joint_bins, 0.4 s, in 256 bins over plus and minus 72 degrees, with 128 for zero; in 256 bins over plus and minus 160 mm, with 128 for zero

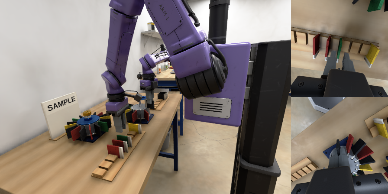R joints 102 31 84 120 -50 -102 -45, 367 -37 979, 0 0 -100, 25 97 0, 5. L joints 161 7 7 132 -8 -35 37, 379 217 945, 0 0 -100, 14 -99 0, 19. Torso joints 750. Base. Camera 13 627 1231, 48 -83 -29, -88 -48 -7

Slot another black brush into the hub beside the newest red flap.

126 128 127 128 125 129 128 0 124 127 128 128 126 133 127 51 128 128 128 128
